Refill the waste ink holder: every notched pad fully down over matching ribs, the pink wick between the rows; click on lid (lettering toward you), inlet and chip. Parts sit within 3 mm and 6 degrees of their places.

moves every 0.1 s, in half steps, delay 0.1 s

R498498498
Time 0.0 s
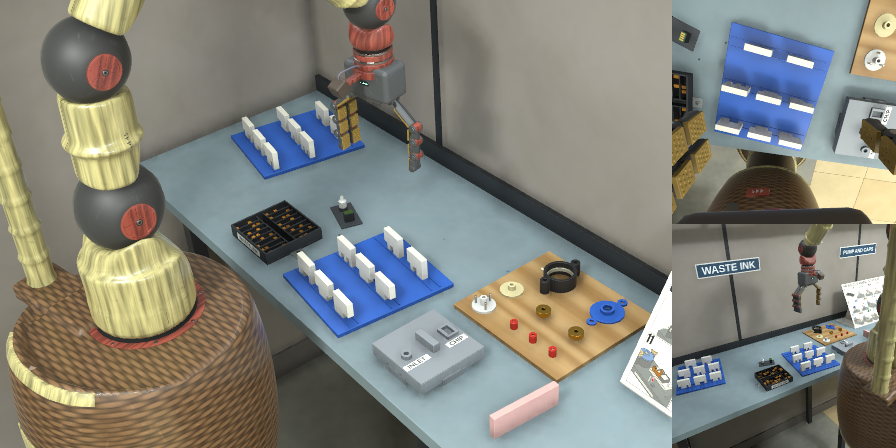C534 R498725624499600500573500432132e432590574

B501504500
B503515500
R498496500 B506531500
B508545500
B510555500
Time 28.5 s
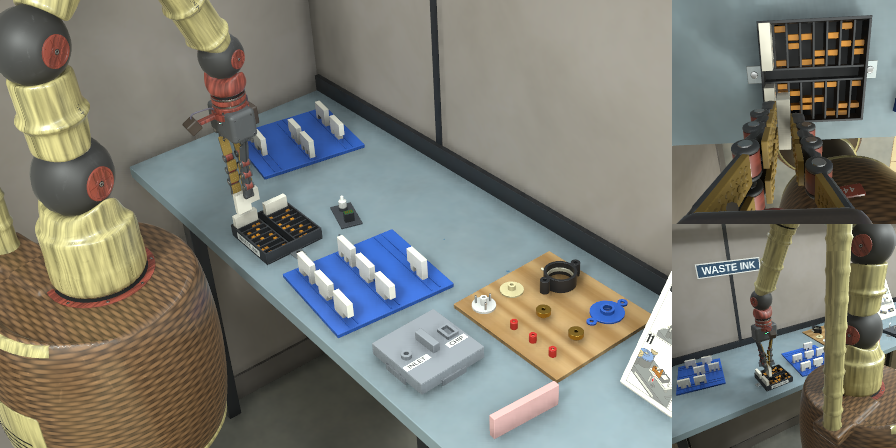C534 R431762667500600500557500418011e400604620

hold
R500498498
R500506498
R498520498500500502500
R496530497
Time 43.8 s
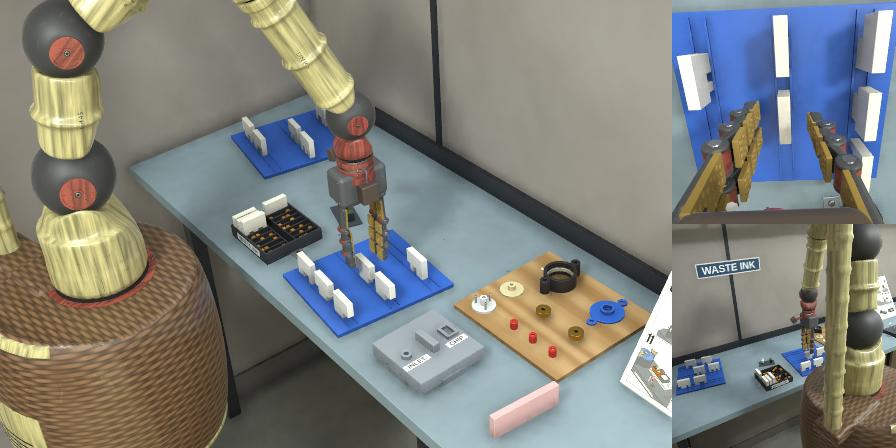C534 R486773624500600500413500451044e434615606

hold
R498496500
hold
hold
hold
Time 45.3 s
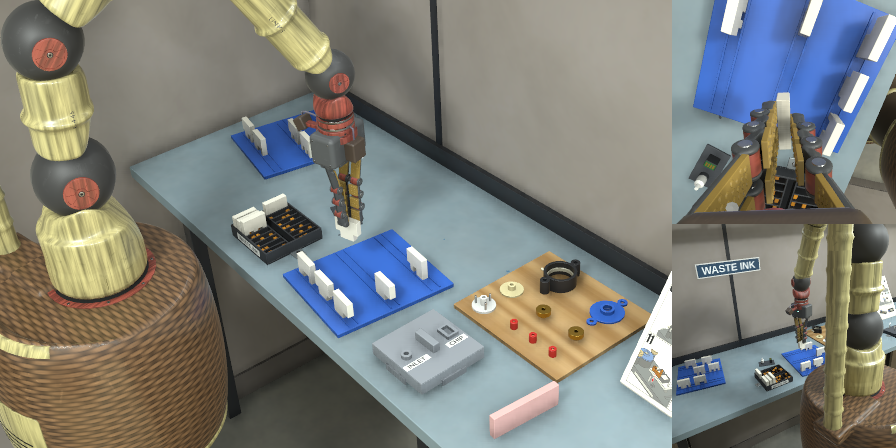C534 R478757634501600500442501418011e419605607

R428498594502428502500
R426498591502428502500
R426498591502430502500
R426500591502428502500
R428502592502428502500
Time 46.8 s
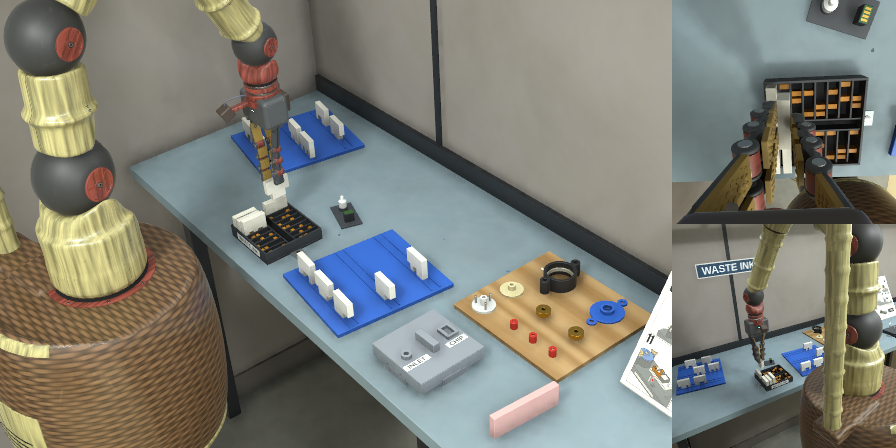C534 R445762678500600501557501418011e408608627

hold
R501498494
hold
hold
R500496498
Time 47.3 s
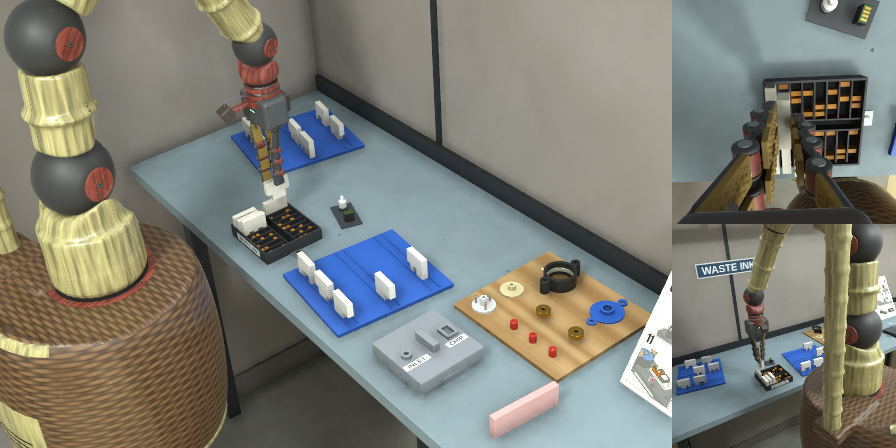C534 R445762677500600500557501418011e408608627

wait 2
R500510498
R500524498498500502500
R498532498
R500528498
R499524496
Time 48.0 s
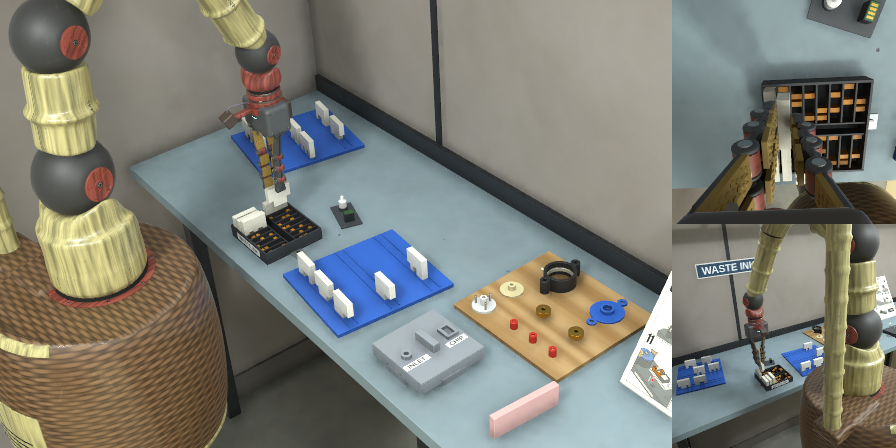C534 R445767678499600499557500418011e410610630

R499518496
R500514498
R500512498
R500514498
R498514498
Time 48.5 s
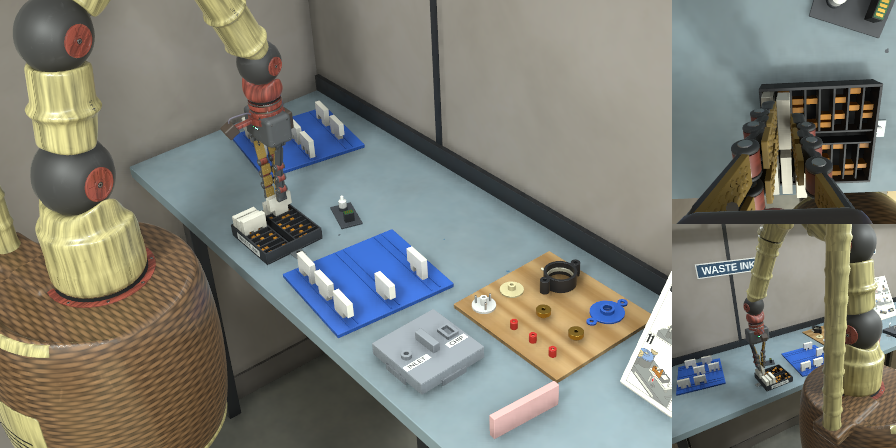C534 R445772678499600499557500418011e412613633

R499514496
R499514496
hold
R500508498
hold
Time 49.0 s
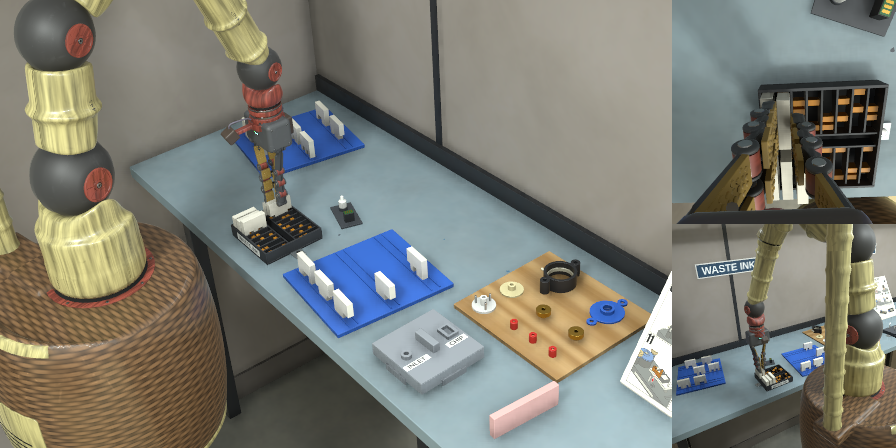C534 R444774677499600500557500418011e413615635

hold
R500500498500500500533
R500496498
R500494498
R500492498
hold
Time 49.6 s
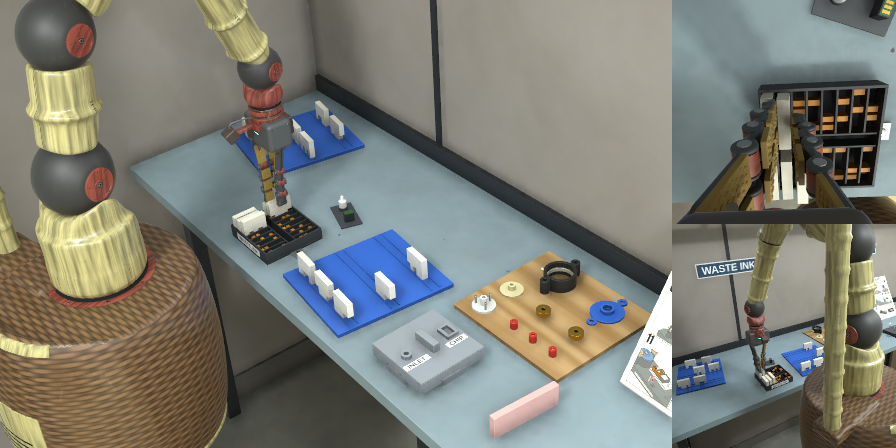C534 R445774678499600500557500418015e413615634

R499492496
R499492496
R501490496
R500490498
R500486498500502500500
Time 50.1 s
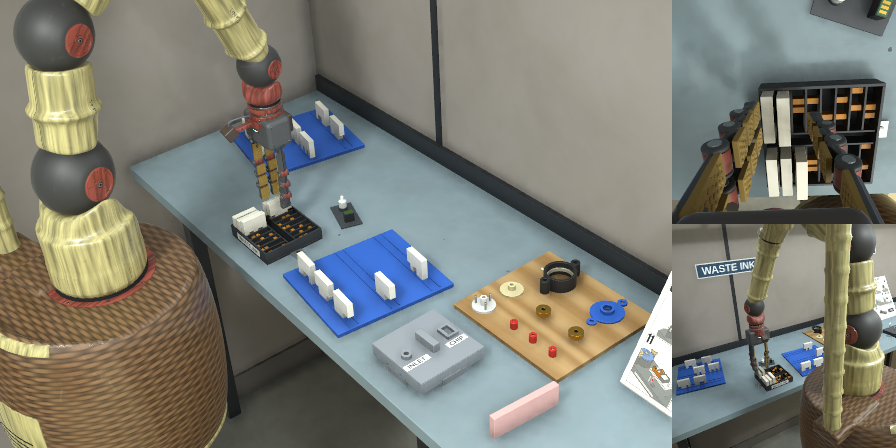C534 R445773677499600500557500418044e413614634

R501480494500508500500
R503472486500518500500
R509470467500540500500
R515470446500558500500
R521478425500570500500
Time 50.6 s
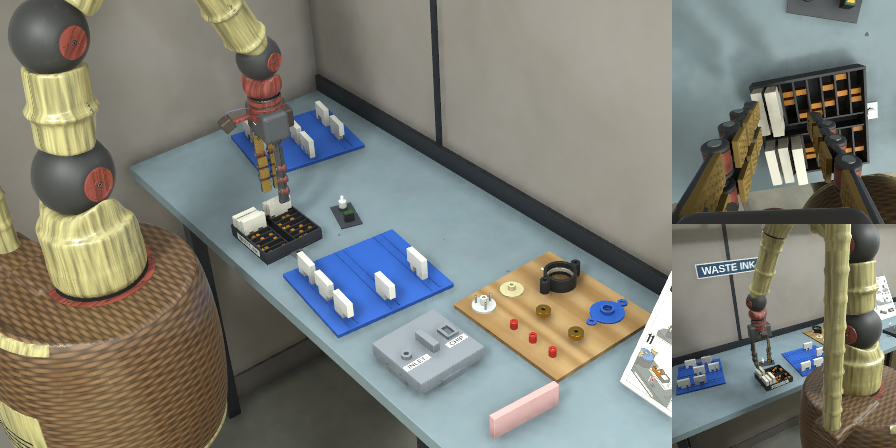C534 R446768674499600500540500409044e411611629

R526484413500574500500
R527494408500576500500
R527498408500576500500
R527498408498576500500
R527498408498574500500
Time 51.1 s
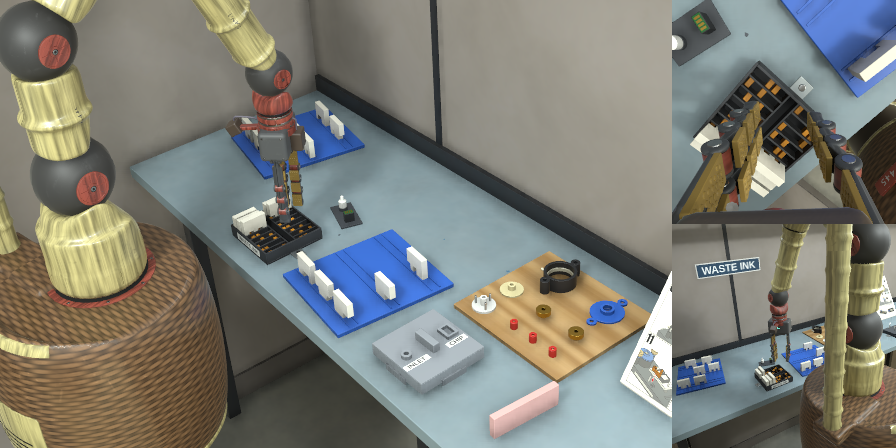C534 R452765652499600501477501403044e411607617

R527500408498574500500
R525504409498574500500
R524508423498572498500
R519512438496566497500
R510518461496548499500
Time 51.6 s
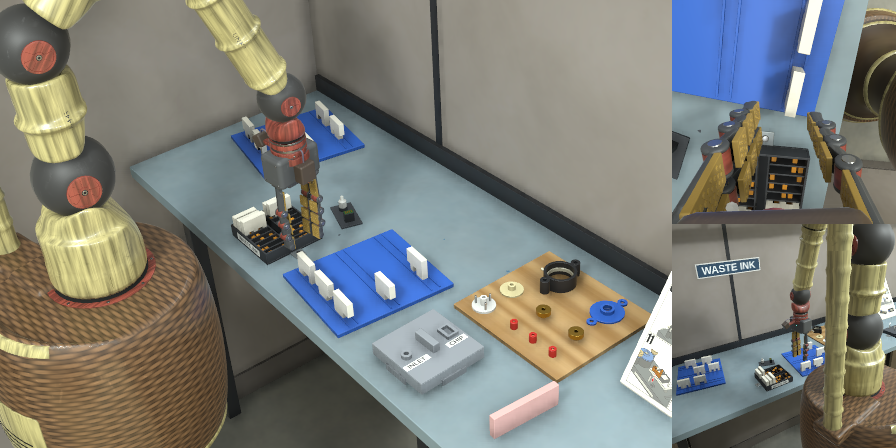C534 R458766633500600502427501432044e414605607

R504518480498528500500
R499512494
R498502498
R498498498500500500500
hold
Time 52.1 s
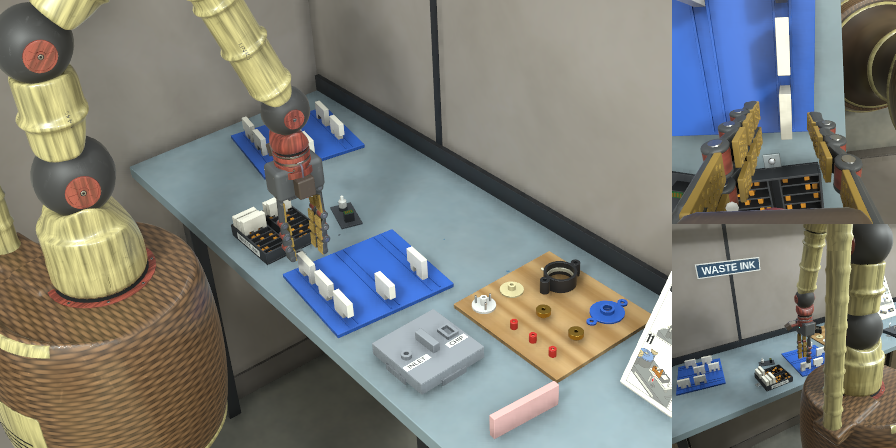C534 R460770628500600500413500451044e417607607

hold
hold
R498508500500500500463
R498518498
R498524498
R498520498
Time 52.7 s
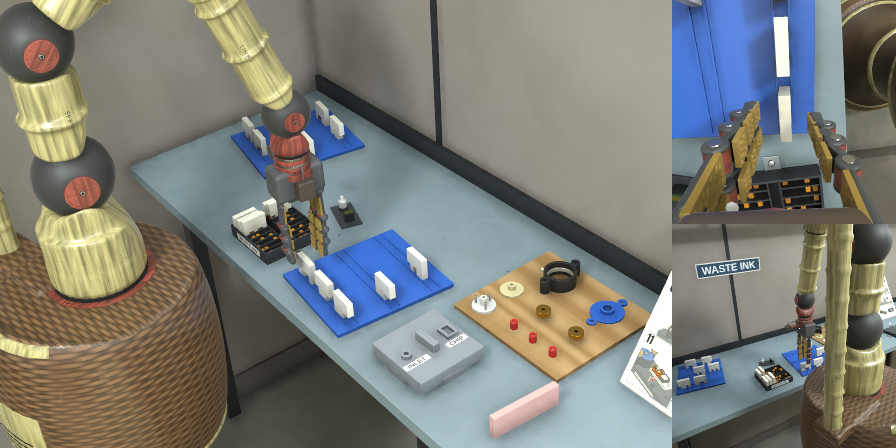C534 R459772628500600500413500451044e419608607

R498510498
hold
R500496500500500498500
R498498500
hold
